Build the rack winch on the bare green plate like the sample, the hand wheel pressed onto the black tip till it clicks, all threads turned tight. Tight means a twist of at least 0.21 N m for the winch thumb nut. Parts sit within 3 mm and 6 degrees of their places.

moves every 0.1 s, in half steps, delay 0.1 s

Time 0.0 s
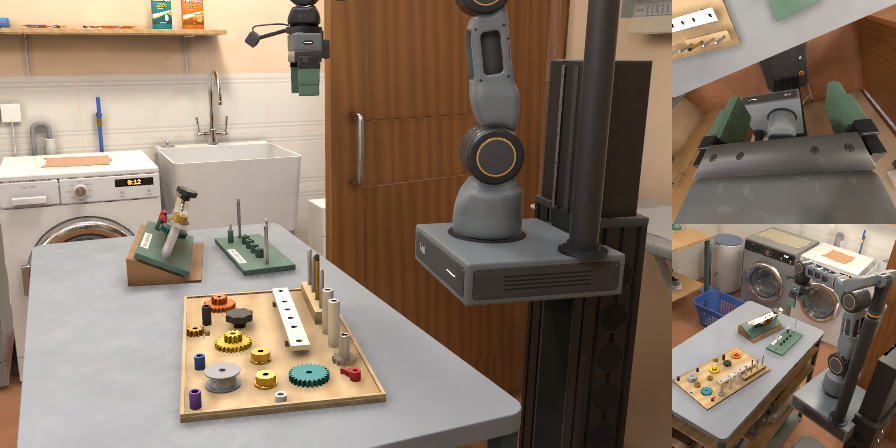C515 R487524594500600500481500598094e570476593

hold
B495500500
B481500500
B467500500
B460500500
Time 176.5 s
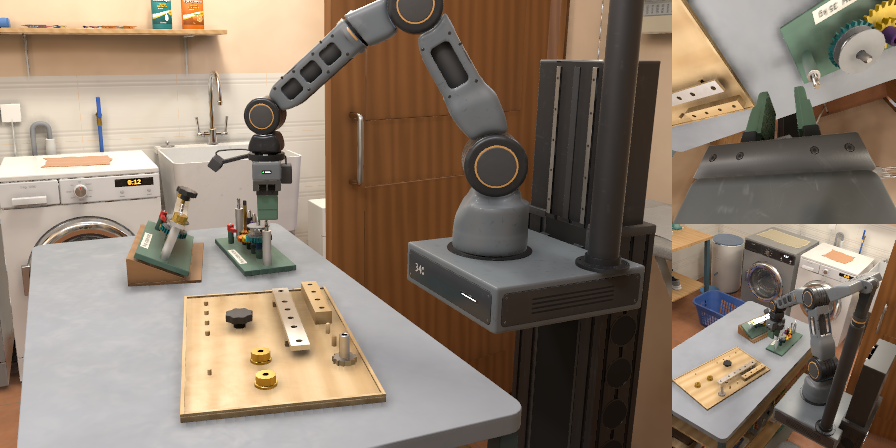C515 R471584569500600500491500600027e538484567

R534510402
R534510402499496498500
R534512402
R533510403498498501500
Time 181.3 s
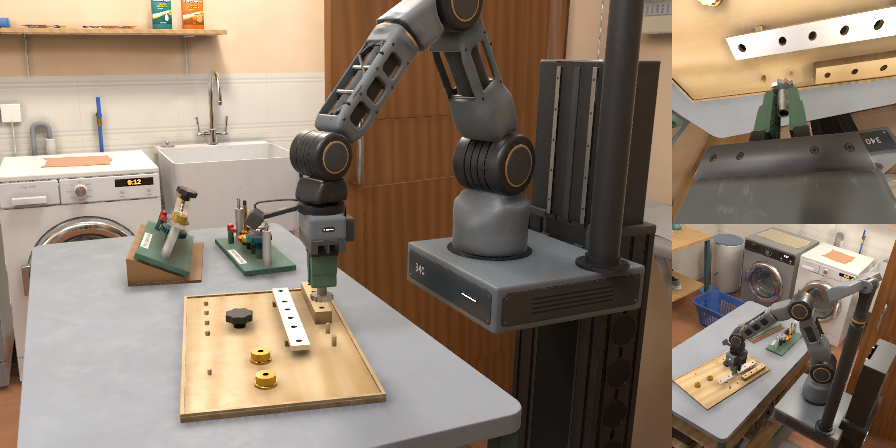C515 R493589508500600499477501597014e545484544

R464484602
R465484601502496499500
R464484599502496499500
R464482599501496502500
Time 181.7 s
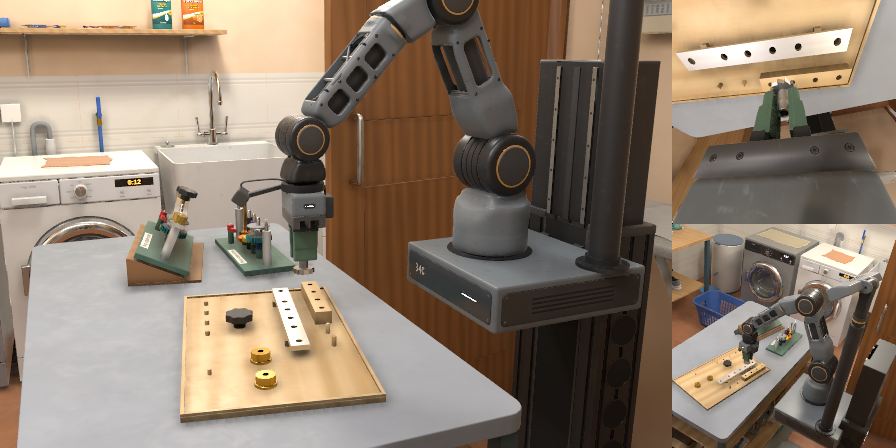C515 R485586530501600499474501597014e545482554

R462482600501496502500
R462482600
R462484600502498499500
R462484600502496499500
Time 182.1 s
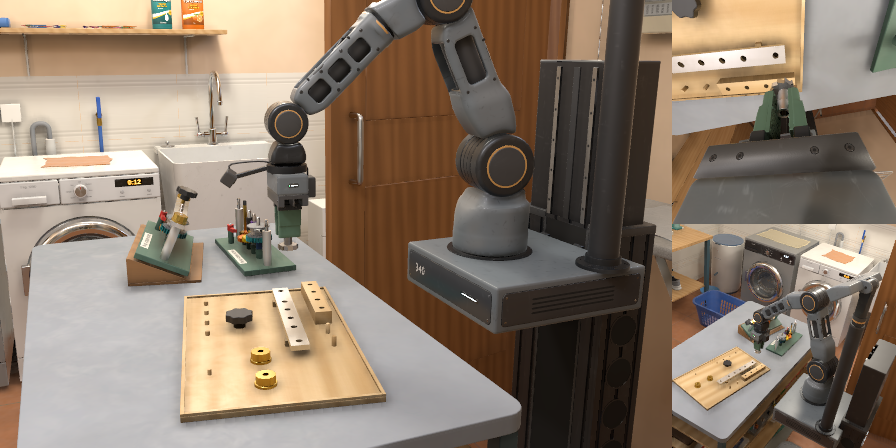C515 R478582549500600499472501596014e544482561

R462484600501496502500
R464484599501496502500
R462484600
R461484601500496500500
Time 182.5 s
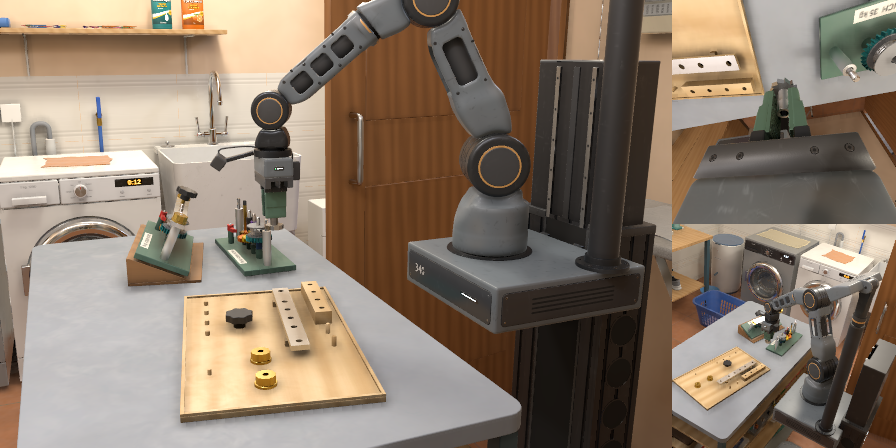C515 R470578571500600499469501595014e540483568

R461484601
R462484600503496500500
R464484599503496500500
R465484601
